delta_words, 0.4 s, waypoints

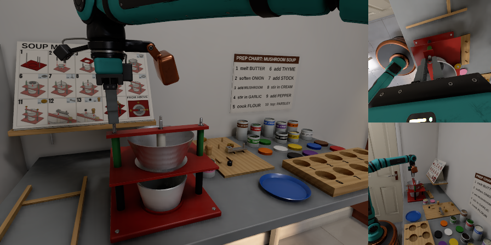R -154 103 420, 0 100 0, -34 0 94, 14. Base. Camera 353, 0 26 97, 100 -1 0

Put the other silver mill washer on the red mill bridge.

R down 9 tipaway 0 close 5 B500500500
